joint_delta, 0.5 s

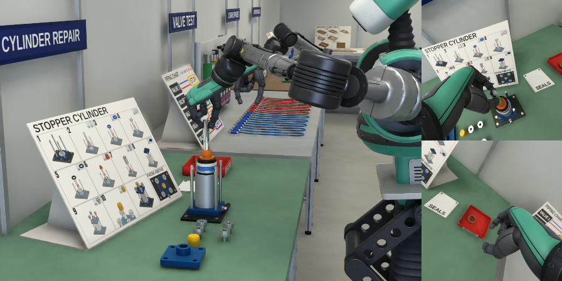R joints 46 74 -17 128 69 -90 41, 444 -291 231, 0 0 -100, 100 -1 0, 22, tips 15 22 124, 15 73 126, 7 44 74, -10 40 66, -21 39 59. L joints 116 57 -98 119 79 -63 73, 493 101 231, -3 -31 -95, -100 0 3, 4, tips 15 -33 124, 16 -58 126, 7 -45 62, -10 -43 56, -22 -42 51. Torso joints 269. Base. Camera 178 1563 525, 20 -96 -22, -98 -20 0

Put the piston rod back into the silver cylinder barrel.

R499501501500501501500500t500500500i500499500m500500500r500500499l500501499 L490502496504487508505496t503488496i502513495m500500500r500500500l501501500 B500500500
